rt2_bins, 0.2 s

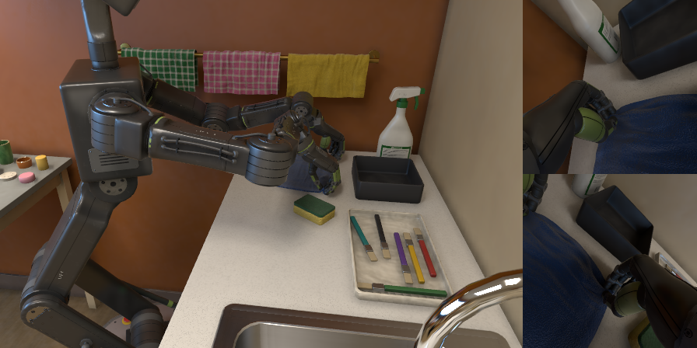R 567 -126 925, 0 0 -100, 94 -33 0, 2, tips 16 42 121, 21 59 124, 4 60 124, -12 59 122, -28 61 109. L 674 40 925, 1 2 -100, -100 7 -1, 2, tips 16 -43 120, 20 -61 124, 4 -60 124, -12 -59 122, -28 -61 109. Base. Camera 111 -1032 1483, 25 85 -46, 96 -28 0

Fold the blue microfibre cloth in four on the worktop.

0 128 128 128 128 128 128 244 127 125 129 128 129 129 128 128 128 128 128 128 128 128 128 128 128 128 128 128 128 236 128 132 129 128 127 129 128 128 128 128 128 128 128 128 128 128 128 128
